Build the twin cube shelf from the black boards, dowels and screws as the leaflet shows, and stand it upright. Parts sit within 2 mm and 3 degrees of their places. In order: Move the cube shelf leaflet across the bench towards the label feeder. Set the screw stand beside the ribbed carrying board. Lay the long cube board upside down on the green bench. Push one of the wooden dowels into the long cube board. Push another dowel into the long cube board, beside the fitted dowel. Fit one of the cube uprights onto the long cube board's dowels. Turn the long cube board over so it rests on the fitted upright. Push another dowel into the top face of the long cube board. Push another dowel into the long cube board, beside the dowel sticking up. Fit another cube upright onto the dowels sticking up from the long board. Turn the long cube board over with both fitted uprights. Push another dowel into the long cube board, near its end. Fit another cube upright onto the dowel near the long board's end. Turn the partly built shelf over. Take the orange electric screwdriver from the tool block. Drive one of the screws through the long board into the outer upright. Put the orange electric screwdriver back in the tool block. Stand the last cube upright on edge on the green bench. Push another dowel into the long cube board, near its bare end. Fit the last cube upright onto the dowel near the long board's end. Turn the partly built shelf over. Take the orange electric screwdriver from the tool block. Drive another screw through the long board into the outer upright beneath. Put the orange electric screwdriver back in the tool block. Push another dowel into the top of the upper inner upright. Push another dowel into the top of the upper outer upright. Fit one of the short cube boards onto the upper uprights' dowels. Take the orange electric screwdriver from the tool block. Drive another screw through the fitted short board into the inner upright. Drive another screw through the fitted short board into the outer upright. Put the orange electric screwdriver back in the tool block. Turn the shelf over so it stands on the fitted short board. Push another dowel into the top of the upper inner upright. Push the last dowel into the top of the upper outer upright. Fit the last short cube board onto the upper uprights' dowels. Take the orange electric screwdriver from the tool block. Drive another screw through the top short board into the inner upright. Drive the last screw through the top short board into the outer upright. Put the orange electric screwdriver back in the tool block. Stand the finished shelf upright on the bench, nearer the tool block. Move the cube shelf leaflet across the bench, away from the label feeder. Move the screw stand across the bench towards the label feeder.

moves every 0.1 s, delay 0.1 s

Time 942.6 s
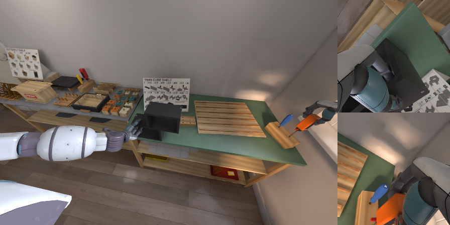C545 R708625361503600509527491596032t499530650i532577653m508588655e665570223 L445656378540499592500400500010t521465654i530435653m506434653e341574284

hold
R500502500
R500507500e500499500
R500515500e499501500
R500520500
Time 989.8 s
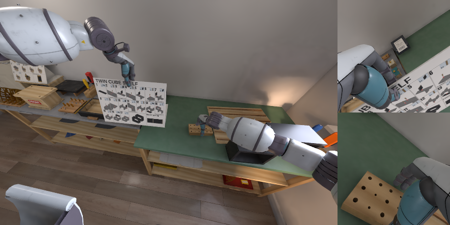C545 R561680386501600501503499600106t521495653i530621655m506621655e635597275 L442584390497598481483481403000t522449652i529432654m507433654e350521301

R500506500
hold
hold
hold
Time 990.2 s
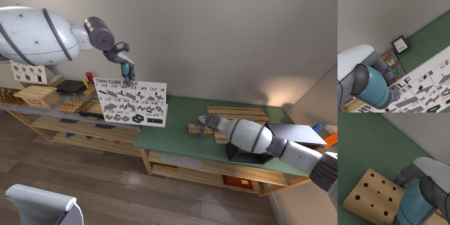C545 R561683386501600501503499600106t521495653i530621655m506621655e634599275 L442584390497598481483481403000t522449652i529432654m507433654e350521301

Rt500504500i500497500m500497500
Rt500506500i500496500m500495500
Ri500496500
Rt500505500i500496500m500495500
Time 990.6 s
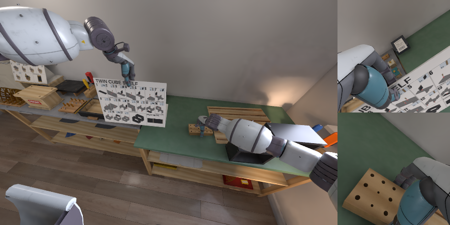C545 R561683386501600501503499600100t521498653i530618655m506619655e634599275 L442584390497598481483481403000t522449652i529432654m507433654e350521301

Rt500506500i500496500m500495500
Ri500496500m500495500
Rt500501500i500496500m500495500
Rt500499500i500496500m500495500
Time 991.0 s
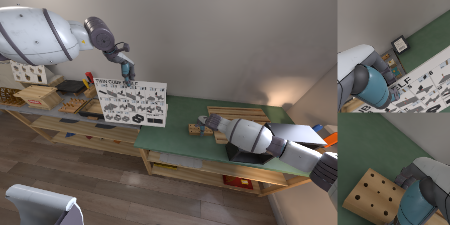C545 R561683386501600501503499600089t522504653i530613655m506612655e634599275 L442584390497598481483481403000t522449652i529432654m507433654e350521301

Ri500496500m500501500
Rt500508500i500498500m500499499
Rt500520500i500492500m500496499
Rt501531499i500485500m500491499
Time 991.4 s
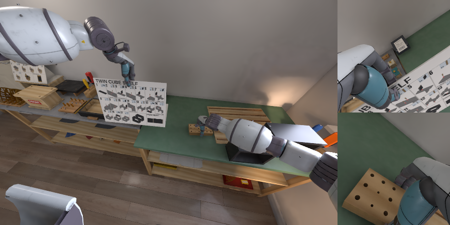C545 R561683386501600501503499600087t522504653i529611655m506611654e634599275 L442584390497598481483481403000t522449652i529432654m507433654e350521301

Rt501531498i500482500m500490499
Rt502531498i500480500m500488499
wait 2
R500498500
R500495500
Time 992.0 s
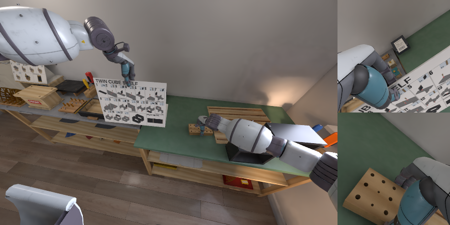C545 R561683386501600501503499600084t522506653i530610655m506611654e634599275 L442584390497598481483481403000t522449652i529432654m507433654e350521301

R500489500
R500483500
R499476502
R498472507e503487507
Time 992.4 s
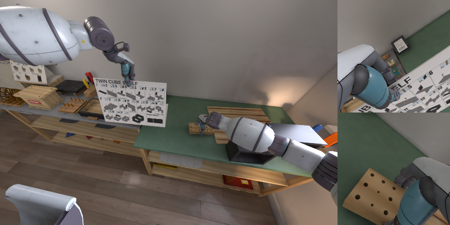C545 R561679386501600501503499600084t522506653i530610655m506611654e635597275 L442583390497598481483481403000t522449652i529432654m507433654e350521301

R495473518500501500500e496487515
R493479529500502500500e487491523
R489489540499503500500e477498530
R488496549500503500500e469501534
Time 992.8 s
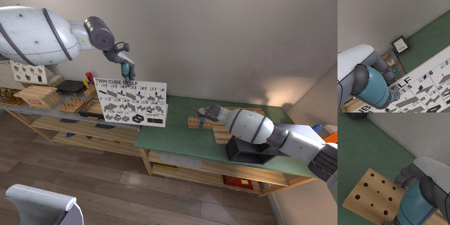C545 R559669395500600501505499600084t522506653i530610655m506611654e634593280 L442583390497598481483481403000t522449652i529432654m507433654e350521301

R486500553500503500500e463502536
R487499554501503499500e460500536
R486501552501504499500e457500535
R487502552501504500500e455500534
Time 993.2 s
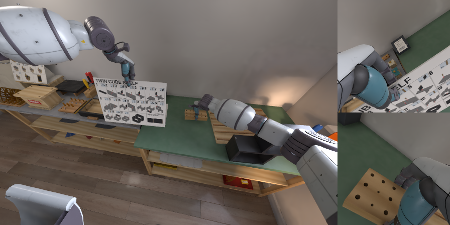C545 R553670419501600500510500600084t522506653i530610655m506611654e615594298 L442584390497598481483481403000t522449652i529432654m507433654e350521301

R487501551501503500500e453499532
R489505546501503499500e453499529
R491511535e458501521
R494516524502502500500e466504514
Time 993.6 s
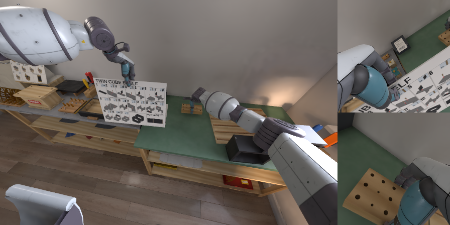C545 R549672436500600499514501599084t522506653i530610655m506611654e600593308 L442584390497598481483481403000t522449652i529432654m507433654e350521301

R498517513502501500500e478506506
R500517504e488507502
R501513499
R501505499
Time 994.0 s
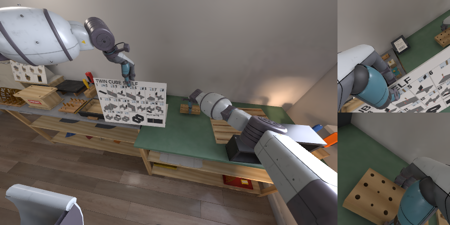C545 R547679441500600500515500599084t522506653i530610655m506611654e589595312 L442584390497598481483481403000t522449652i529432654m507433654e350521301

hold
hold
R500500499
hold
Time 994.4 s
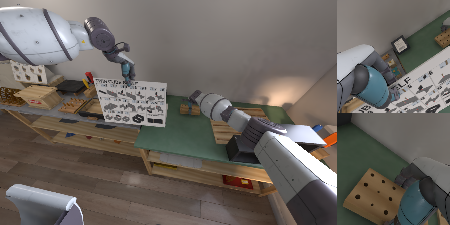C545 R547680441501600501515499599084t522506653i530610655m506611654e589596312 L442584390497598481483481403000t522449652i529432654m507433654e350521301

hold
R500500500
R500501500
R500503500
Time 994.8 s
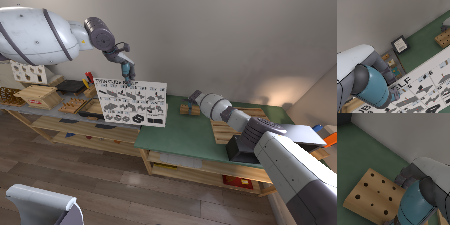C545 R547680441501600501515499599084t522506653i530610655m506611654e589596312 L442584390497598481483481403000t522449652i529432654m507433654e350521301

R499504500
R499506499501501500500
R499506499
R500505500
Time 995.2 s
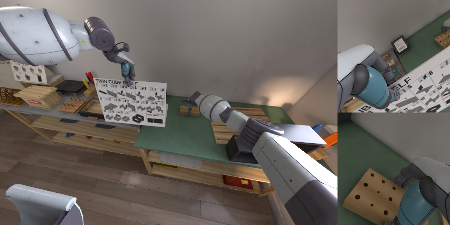C545 R547683441500600501516499599084t522506653i530610655m506611654e587597312 L442584390497598481483481403000t522449652i529432654m507433654e350521301

R500503500
hold
hold
hold
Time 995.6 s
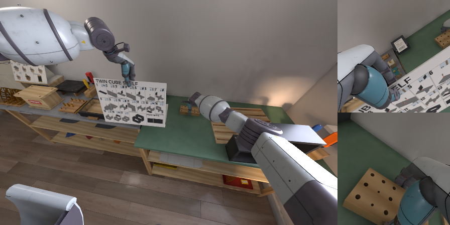C545 R547683442500600501516499599084t522506653i530610655m506611654e587597312 L442584390497598481483481403000t522449652i529432654m507433654e350521301

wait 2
Rt501516500i500490500m500494500
R500502500t500499500i500499500m500499500
Ri500501500m500501500
R500501500
R500498500t500501500i500501500m500501500
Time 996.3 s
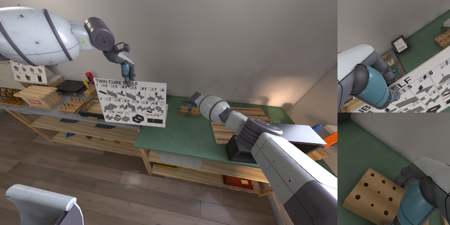C545 R547684441500600501516499599088t521503653i530612655m506612654e587598312 L442584390497598481483481403000t522449652i529432654m507433654e350521301

R500495500t500499500i500501500m500501500
R500490500t500495500i500505500m500505500
R500485500t500491500i500509500m500508500
R501477500t500491500m500508500
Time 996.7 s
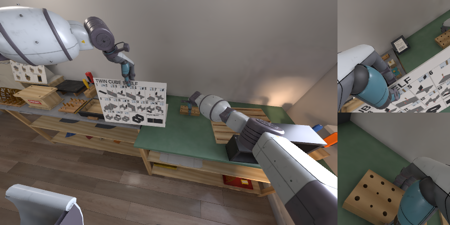C545 R547681441501600502516498599094t521500653i530615655m506615654e588597312 L442583390497598481483481403000t522449652i529432654m507433654e350521301

R502471499t500496500
R508465496e523484499
R514464491e529482495
R524465485e537484489
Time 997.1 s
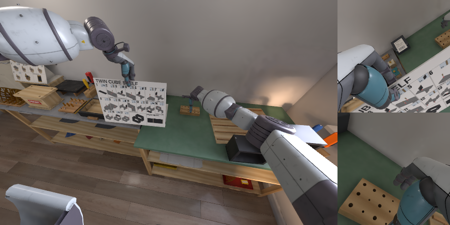C545 R549669440501600502516498599107t521494653i530621655m506621654e594593311 L442584390497598481483481403000t522449652i529432654m507433654e350521301

R531466481e541486484
R537470477e543487480
R539470476e543486478
R540469477e542485476
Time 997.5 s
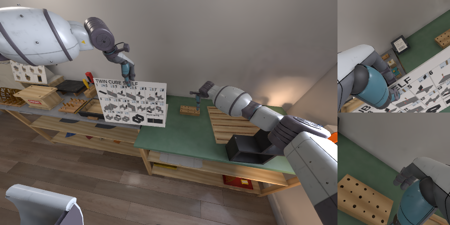C545 R564654431501600502516497599106t521495653i530621655m506621654e615585303 L442584390497598481483481403000t522449652i529432654m507433654e350521301

R540471476e539486476
R540472475e537485474
R540471475e535484473 Lt501469485m499511495
R541470475e533483473
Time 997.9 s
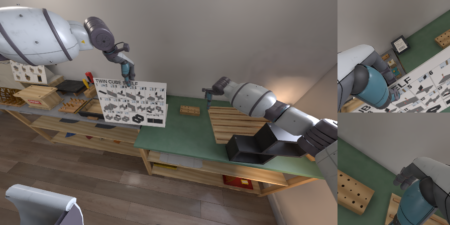C545 R578643422501600502516498599106t521495653i530621655m506621654e627581295 L442584390497598481483481403000t522449652i529432654m507433654e350521301

R540472476e531484473
R537473479e527485475 Lm501509496
R531478481e522487478
R523484486
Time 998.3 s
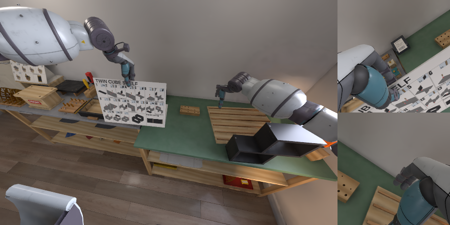C545 R593632413501600502516498599106t521495653i530621655m506621654e640574283 L442584390497598481483481403000t521449652i529432654m505433654e350521301

R514490492
R506495496
R502498499
hold
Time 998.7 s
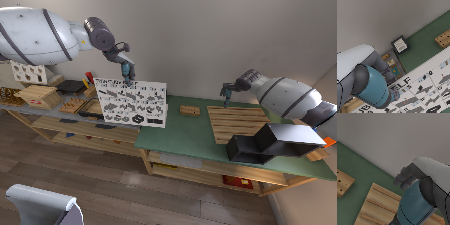C545 R598628409501600502516498599106t521495653i530621655m506621654e644572278 L442584390497598481483481403000t521449652i529432654m505433654e350521301

hold
L505500497
L511501494
L521503489e508494508
